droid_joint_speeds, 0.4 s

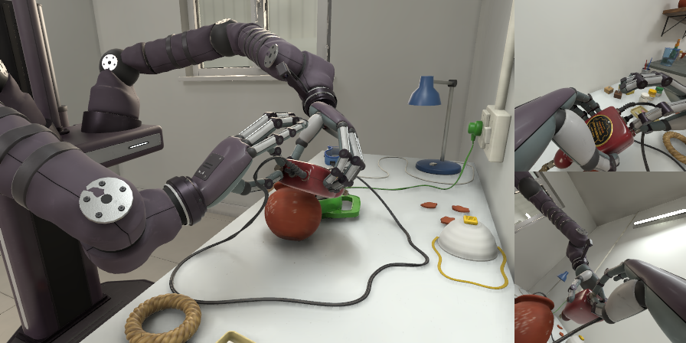R joints 40 69 38 65 60 65 -136, 726 -128 170, 46 80 -38, 14 36 92, 39, tips 20 45 137, 24 66 141, 4 131 139, -14 128 132, -32 121 112. L joints 16 69 51 73 -46 25 21, 759 -73 158, -18 -60 -78, -94 35 -6, 69, tips 15 -1 140, 20 -85 140, 4 -84 141, -12 -81 136, -28 -81 121. Torso joints 528. Camera 933 -600 341, -44 85 -30, 89 45 -3

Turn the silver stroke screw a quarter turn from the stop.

[-0.17, 0.17, 0.02, -0.50, -0.36, 0.48, -0.21, 0.79, 0.000, 0.000, 0.000, 0.000, 0.000, 0.000, 0.000, 0.000, 0.000, 0.000, 0.000, 0.000, 0.000, 0.000, 0.000, 0.00, 0.00, 0.00, 0.00, 0.00, 0.00, 0.00, 0.53, 0.000, 0.000, 0.000, 0.000, 0.000, 0.000, 0.000, 0.000, 0.000, 0.000, 0.000, 0.000, 0.000, 0.000, 0.000, 0.000]
